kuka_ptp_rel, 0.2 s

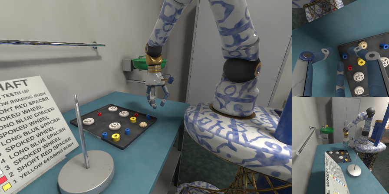R joints -61 35 -68 130 47 56 -79, 366 46 89, -13 10 -99, 78 63 -4, 40, tips 0 -28 146, 24 14 146, -24 14 147. Torso joints 535. Base. Camera 147 603 338, 41 -85 -34, -90 -44 1

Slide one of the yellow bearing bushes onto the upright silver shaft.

PTP_REL {A1 -5.70, A2 0.53, A3 -2.78, A4 0.19, A5 0.39, A6 -1.70, A7 -1.25}
GRIP(39.9)
SET_torso({t1 1.5})
